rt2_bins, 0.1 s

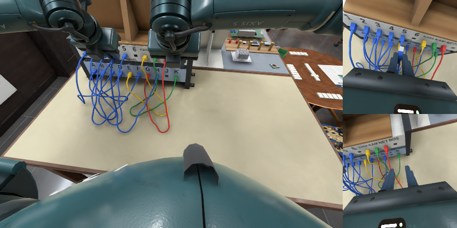R 486 51 220, 61 2 -79, 4 -100 1, 29. L 525 263 197, 60 1 -80, 1 -100 -1, 13. Base. Head 8 52. Camera 104 10 463, 61 9 -79, 14 -99 0

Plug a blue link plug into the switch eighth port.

0 122 110 130 128 135 130 188 136 120 121 128 128 128 255 128 128 128 128 128
